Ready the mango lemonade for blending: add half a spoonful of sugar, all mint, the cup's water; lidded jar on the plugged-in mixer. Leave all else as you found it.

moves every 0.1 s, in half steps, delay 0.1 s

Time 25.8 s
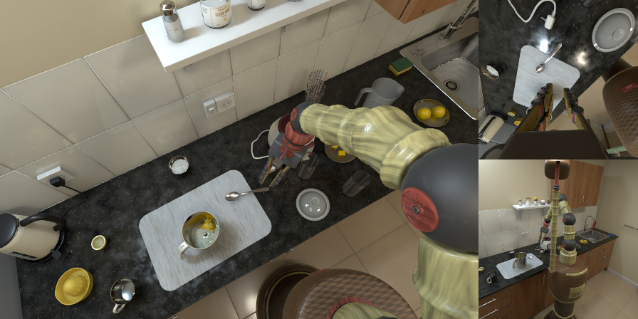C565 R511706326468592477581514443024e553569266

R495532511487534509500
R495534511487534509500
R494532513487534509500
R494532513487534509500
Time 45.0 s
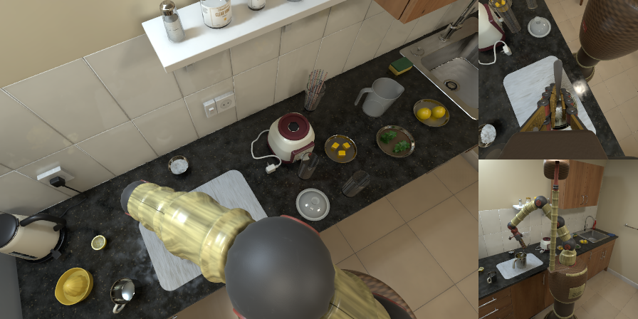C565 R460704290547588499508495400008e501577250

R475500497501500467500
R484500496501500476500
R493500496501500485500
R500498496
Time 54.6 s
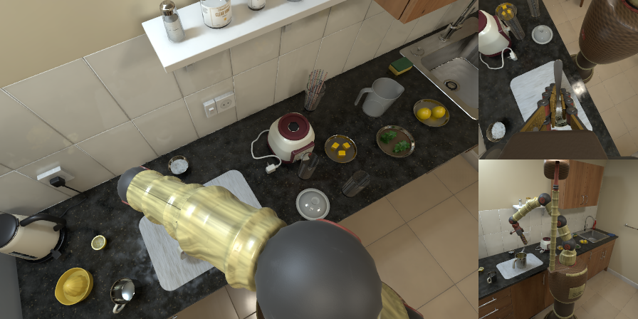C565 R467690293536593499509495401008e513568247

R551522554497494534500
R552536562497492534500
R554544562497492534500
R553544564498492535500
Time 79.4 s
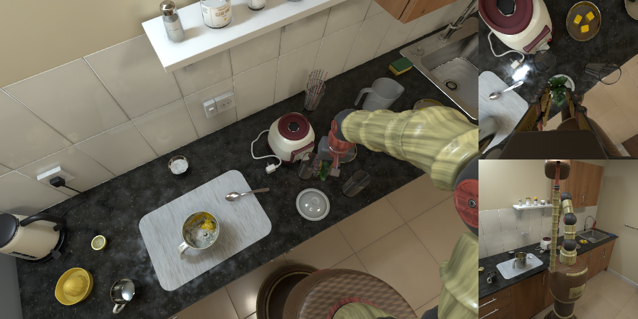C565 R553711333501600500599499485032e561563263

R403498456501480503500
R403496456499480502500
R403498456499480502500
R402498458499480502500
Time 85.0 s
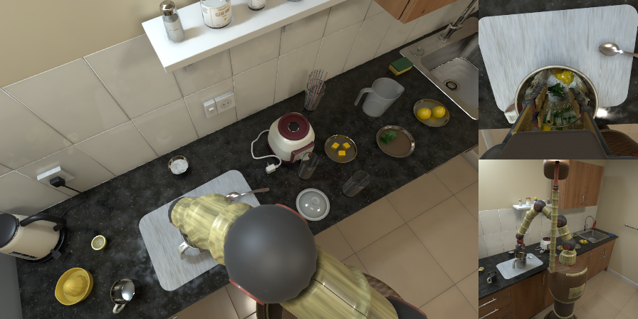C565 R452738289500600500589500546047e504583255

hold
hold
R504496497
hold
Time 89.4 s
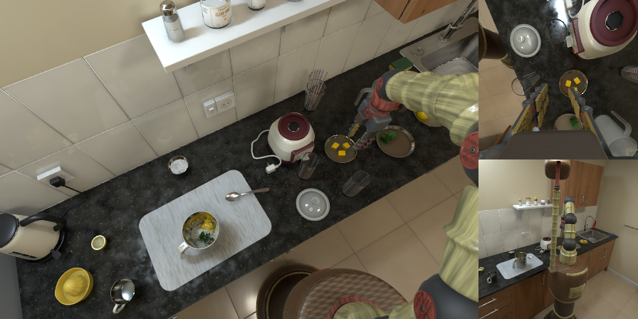C565 R593707364499600500475500597047e577574280

R594498549502474496500
R592498548503476499500
R592498548503476499500
R593498546501474498500
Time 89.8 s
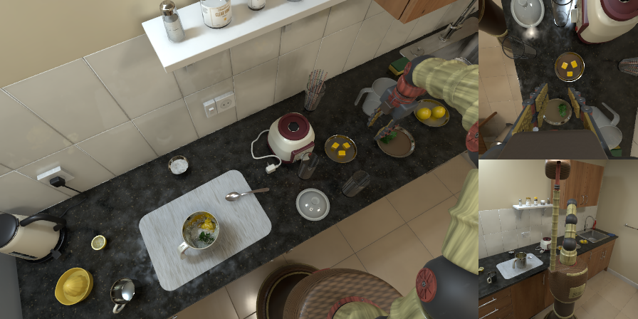C565 R613708375499600500457500590046e587582287

R591502545501474498500
R589514546501476498500
R585528544503480499500
R578546541503482499500
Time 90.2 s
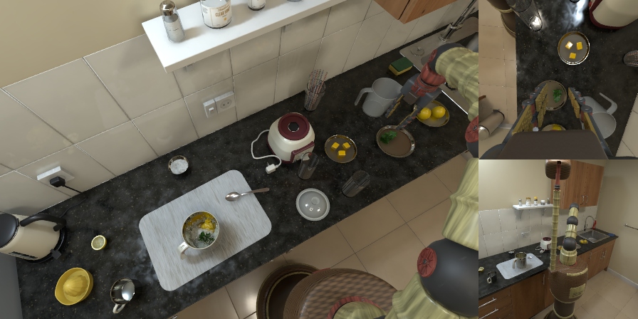C565 R636711387499600499439500579047e601597298

R570562535503486499500
R554578527501490498500
R543586521502494496500
R530586515
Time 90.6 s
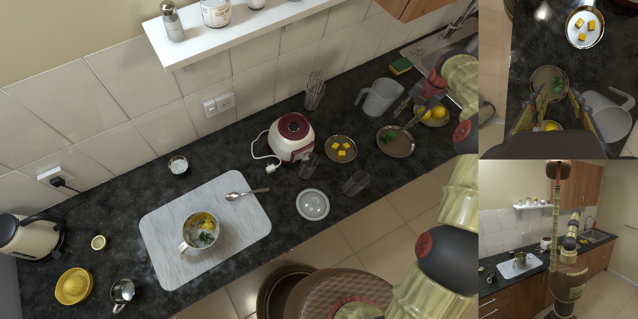C565 R649725394499600499433500574047e608611305

R521580508
R512560504
R506538501
R502514501503500499500
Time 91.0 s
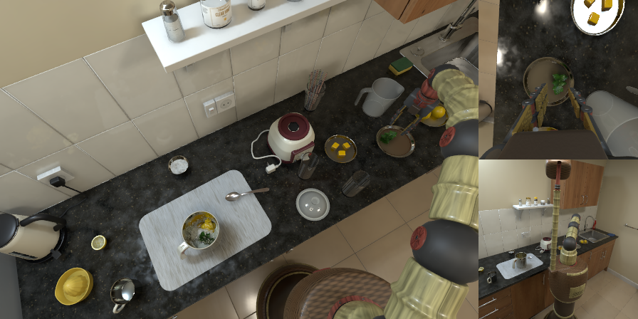C565 R653741396500600499432500574047e612626309

hold
R497496496
hold
hold
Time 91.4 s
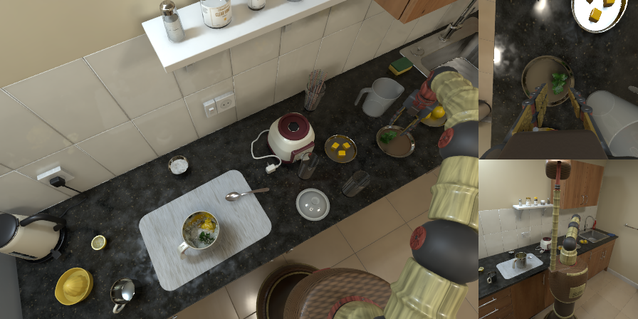C565 R654743396500600500432500574047e612627310

hold
R496496496
R494496495
hold
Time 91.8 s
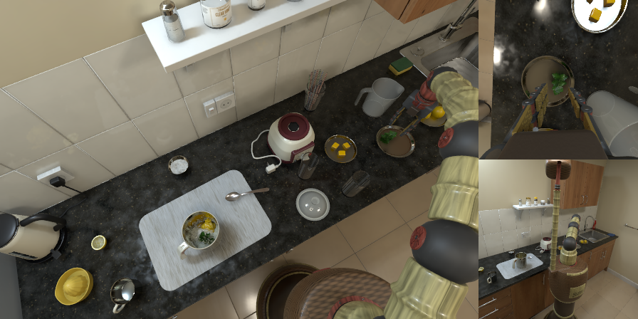C565 R653743396500600500432500574047e612627310

hold
hold
hold
hold
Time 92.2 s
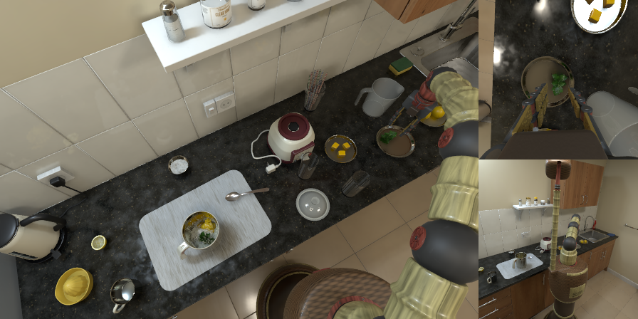C565 R653743396500600500432500574047e612627310

hold
hold
hold
hold
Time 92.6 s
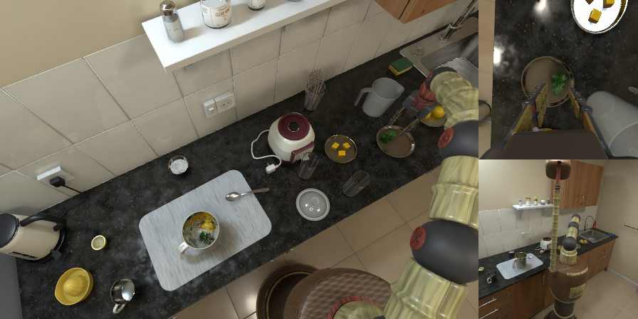C565 R653743396500600500432500574047e612627310

hold
hold
hold
hold
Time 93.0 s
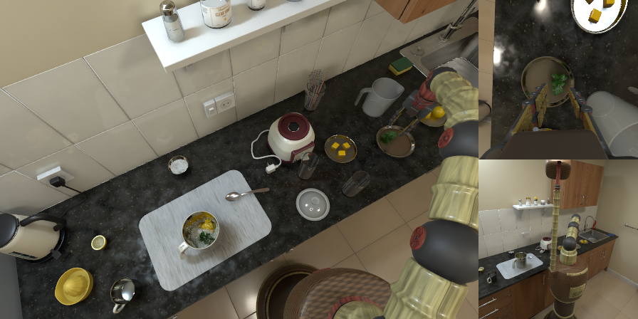C565 R653743396500600500432500574047e612627310

hold
hold
hold
hold
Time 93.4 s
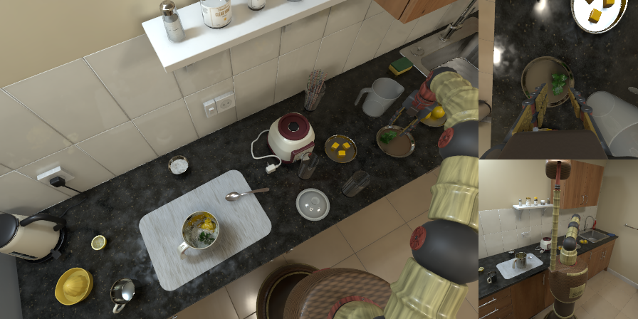C565 R653743396500600500432500574047e612627310

hold
hold
hold
hold
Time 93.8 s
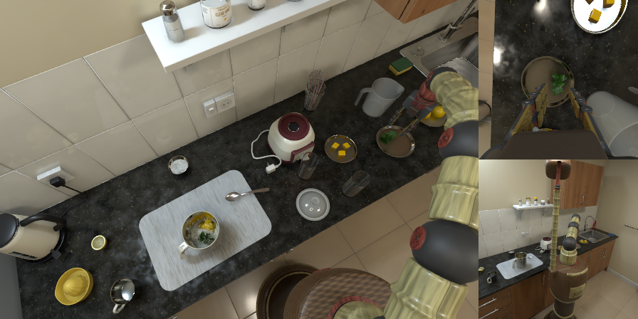C565 R653743396500600500432500574047e612627310

R498502499500506500500
R500512500500512500500
R502524501500520500500
R504532502500526500500
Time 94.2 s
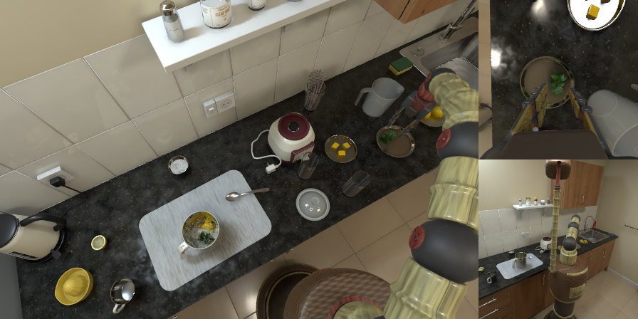C565 R653745397500600500437500578047e612629310

R503534504500526500500
R502530501501522498500
R500526500503514499500
R499524497
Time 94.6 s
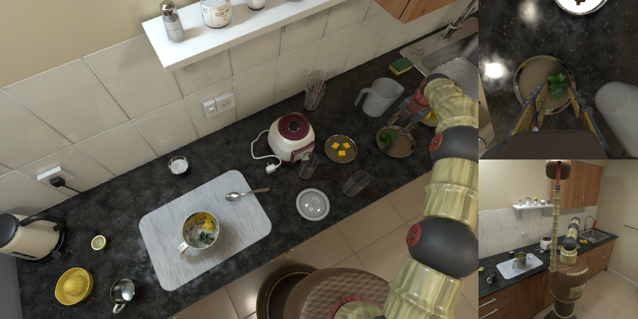C565 R654753398500600500452500588047e613636312

R500524496500502500500
R499518497
R497510496
hold
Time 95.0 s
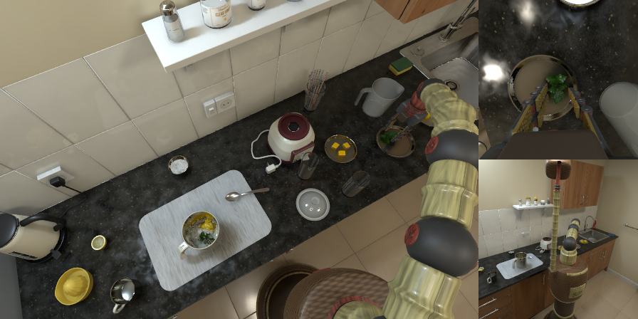C565 R655759398500600500454500589047e614641313

R497494496
R497494496500500500487
hold
hold
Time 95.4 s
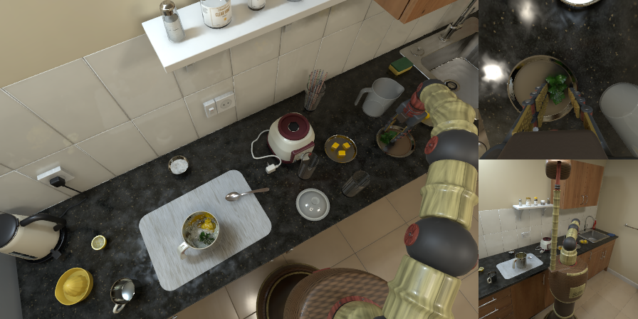C565 R654759398500600500454500589046e614641313

hold
hold
hold
hold
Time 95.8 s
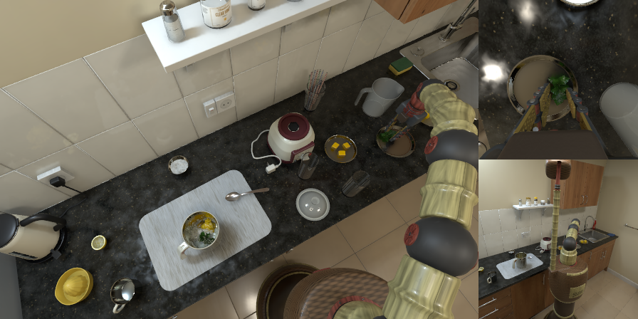C565 R654759398500600500454500589035e614641313

hold
hold
hold
hold
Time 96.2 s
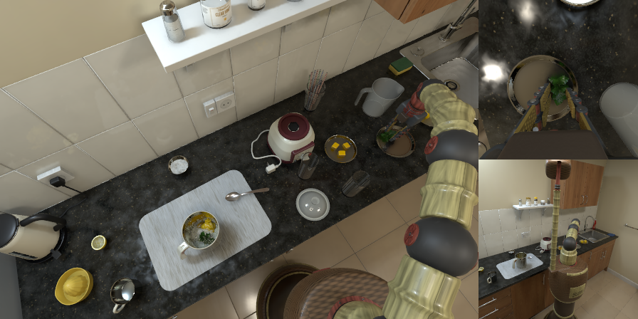C565 R654759398500600500454500589034e614641313

hold
hold
hold
R496480496
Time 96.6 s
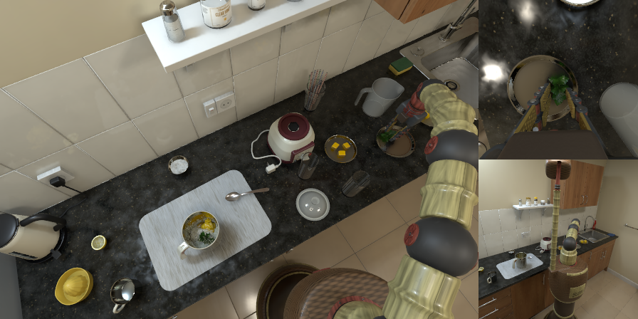C565 R654759398500600500454500589034e614641313

R495462493
R495434493
R492416489
R489398490
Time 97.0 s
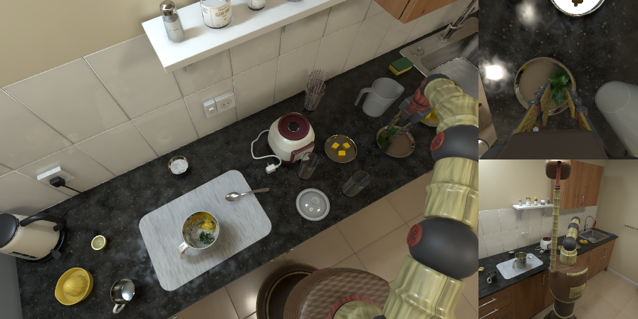C565 R653747397500600500454500589034e612630310

R486392488500498500500
R479392483
R469396478
R452406470
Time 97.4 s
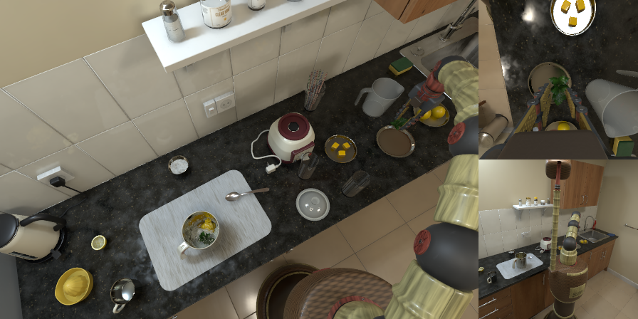C565 R649725394500600501453499588034e608612305

R436418462
R419440456
R410458451
R406478447
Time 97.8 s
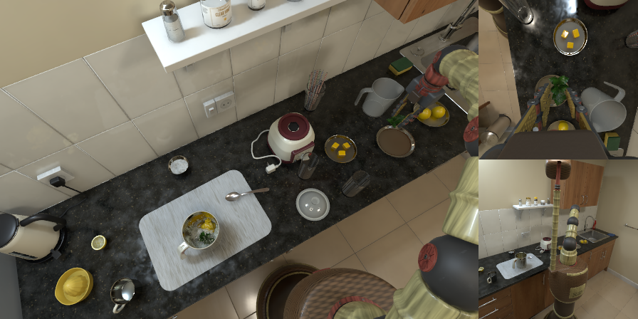C565 R633711385500600501453499588034e598594296

R406490447499498502500
R403496448
R403496448
R404496446
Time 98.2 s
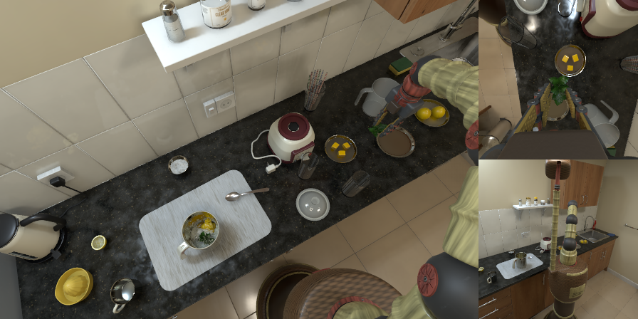C565 R612710374500600501452499588034e588583288

R404498446498498499500
R404498446
R403498448
R403496448
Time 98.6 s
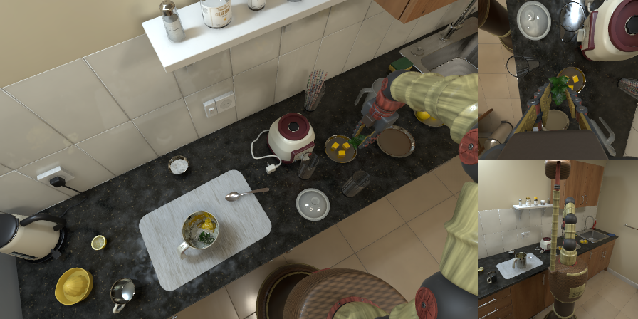C565 R591711363501600501451500587034e577576280

R405496448
R406498447
R404498446499498502500
R404496446
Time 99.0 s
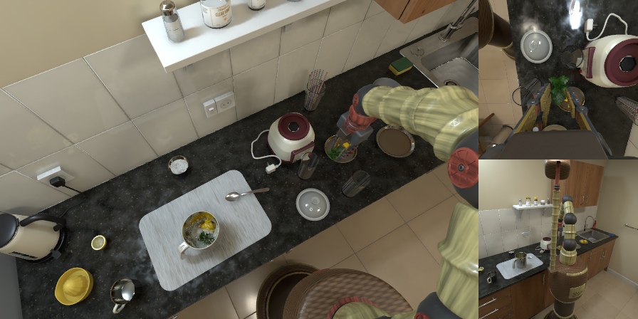C565 R570711351501600501451500587034e568570272

R406496447
R405498448
R406498451
R407498449
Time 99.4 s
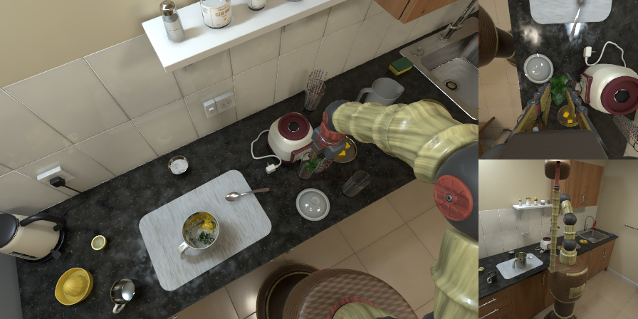C565 R552711341501600501451500587034e561568267

R408498448499498502500
R408496448
R407496449
R407498449
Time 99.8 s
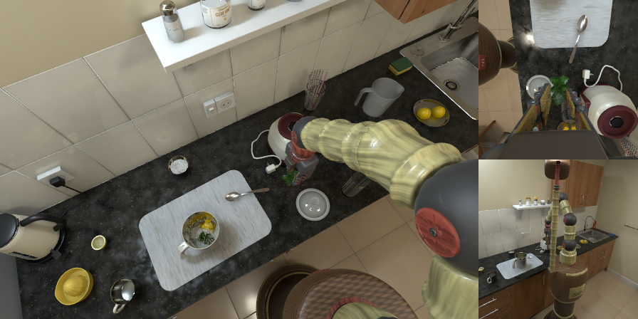C565 R531711330501600501450500587034e553566261

R407498449
R407498449498498504500
R407498449
R409498450
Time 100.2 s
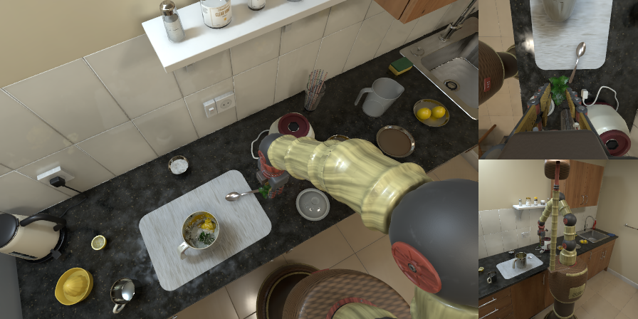C565 R510711319501600501449500586034e545565256

R409496450
R407496449499498502500
R407498449
R407498449
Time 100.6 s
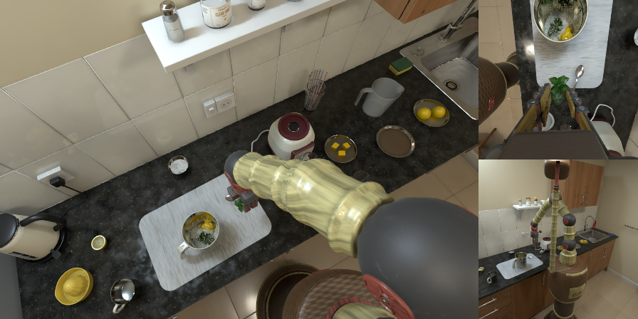C565 R487711306501600501449500586034e534566251

R407498449
R406498451
R408502452
R412506456499498502500
